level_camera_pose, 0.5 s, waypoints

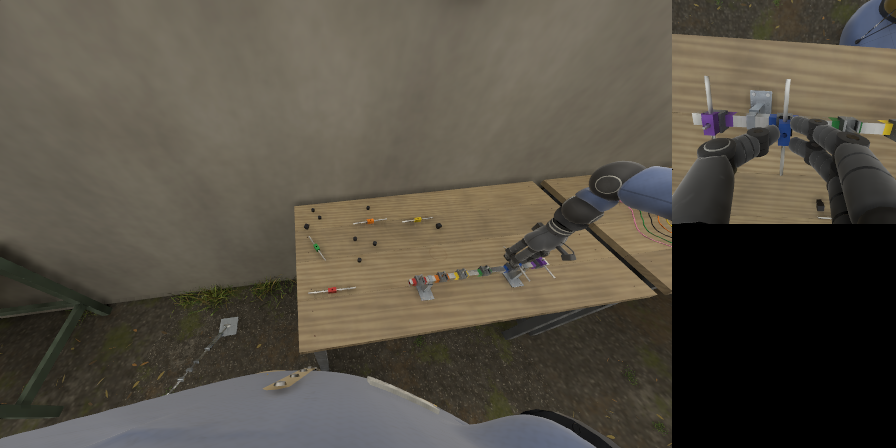R 645 696 410, 0 100 1, -99 0 -14, 11, tips 0 -17 176, 15 17 177, -15 17 178. Base. Camera 834, 0 77 64, 100 1 0
R661674353500600501401500486011t500500500i500500500m500500500 B500500500

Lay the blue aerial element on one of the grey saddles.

R661677353499600501401500486000t500508497i500494498m500493498
